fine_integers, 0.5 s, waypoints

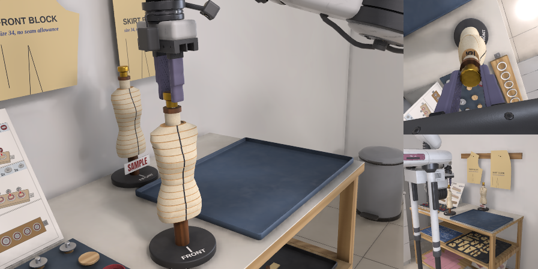R 597 421 1069, 0 -1 -100, -100 4 0, 27. Base. Camera 25 830 1213, 74 -61 -30, -65 -76 -5
59719,42112,106928,21797,-22579,119,2711,0,0,0

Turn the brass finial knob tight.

59712,42105,106950,21430,-22964,136,4981,-54,-9,-1
